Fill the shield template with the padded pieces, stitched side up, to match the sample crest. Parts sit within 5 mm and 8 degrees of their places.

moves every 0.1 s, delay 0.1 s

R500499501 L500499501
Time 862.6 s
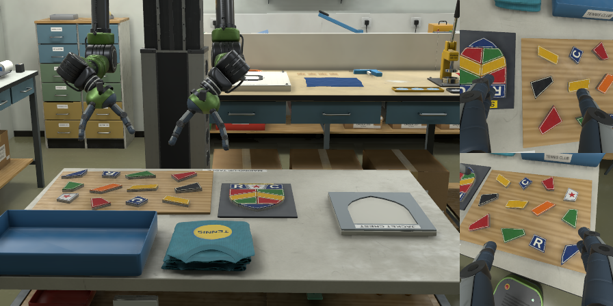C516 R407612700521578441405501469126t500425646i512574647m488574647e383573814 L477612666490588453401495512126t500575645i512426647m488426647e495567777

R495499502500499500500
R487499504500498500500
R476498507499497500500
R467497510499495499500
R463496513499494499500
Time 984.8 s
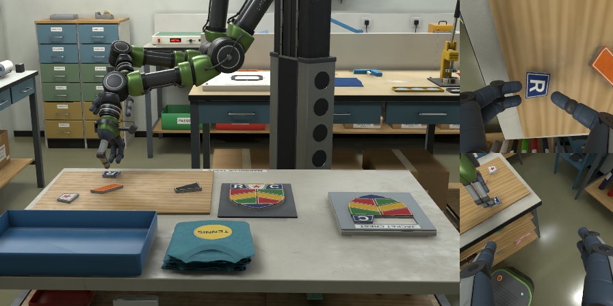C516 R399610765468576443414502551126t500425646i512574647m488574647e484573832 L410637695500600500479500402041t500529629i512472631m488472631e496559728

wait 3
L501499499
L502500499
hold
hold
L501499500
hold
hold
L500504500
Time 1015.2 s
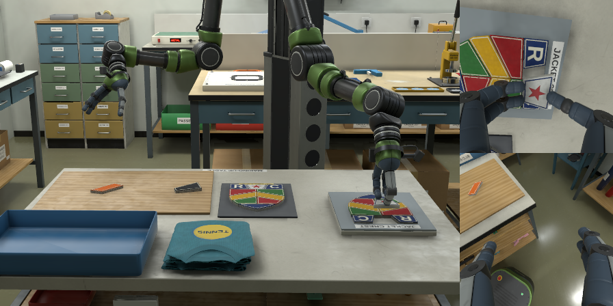C516 R392610766468576443414502551126t500425646i512574647m488574647e477573832 L590633598501600499496499400030t500523628i512476631m488476631e557561694

hold
L500501502
hold
hold
hold
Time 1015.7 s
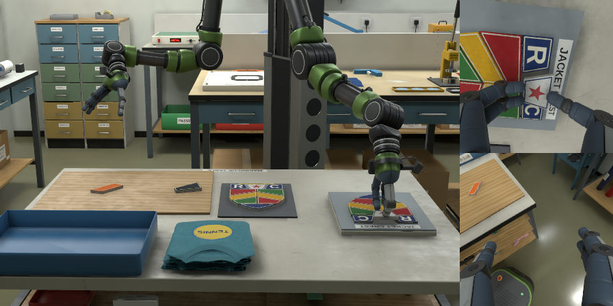C516 R392610766468576443414502551126t500425646i512574647m488574647e477573832 L590638599500600500497500400030t500523628i512476631m488476631e557560693

hold
hold
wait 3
L502501501
L503503501501500501500
L503504501
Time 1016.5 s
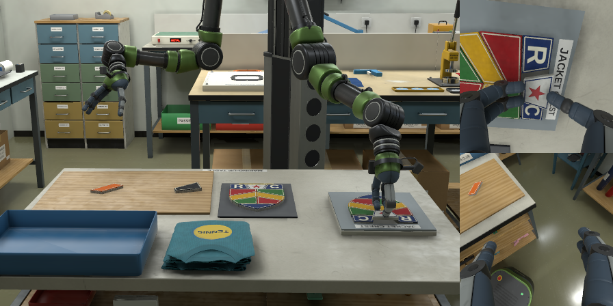C516 R392610766468576443414502551126t500425646i512574647m488574647e477573832 L590638599500600500497500400030t500523628i512476631m488476631e557559693

L502504501
L501503503501500500500
L501502505
L501501506501500500500
L500502504504500500500
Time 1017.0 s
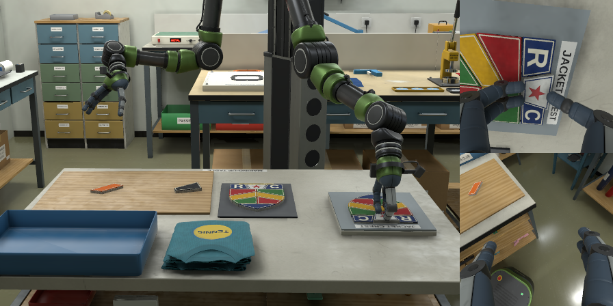C516 R392610766468576443414502551126t500425646i512574647m488574647e477573832 L591640599500600502497502400030t500523628i512476631m488476631e558558691

L500502502507500500500
hold
hold
hold
hold
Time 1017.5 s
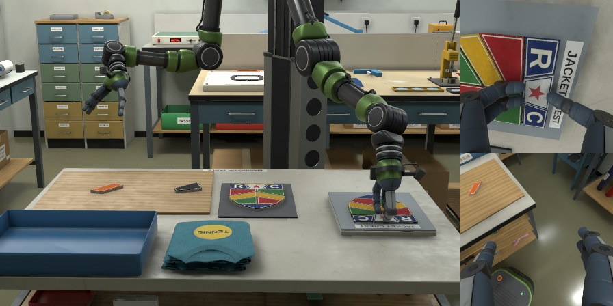C516 R392610766468576443414502551126t500425646i512574647m488574647e477573832 L591642600500600508497508400030t500523628i512476631m488476631e559556688

hold
hold
Lt500497499
Lt500499500i500501500m500501500
Lt500501500i500499500m500499500
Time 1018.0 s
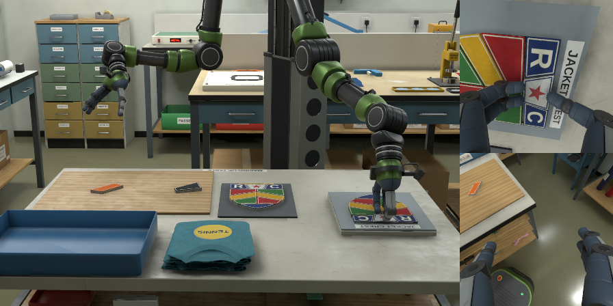C516 R392610766468576443414502551126t500425646i512574647m488574647e477573832 L591641600500600508497508400030t500523628i512476631m488476631e559556688

Lt500502500i500498500m500498500
Lt500504500i500496500m500496500
hold
hold
Lt500502501
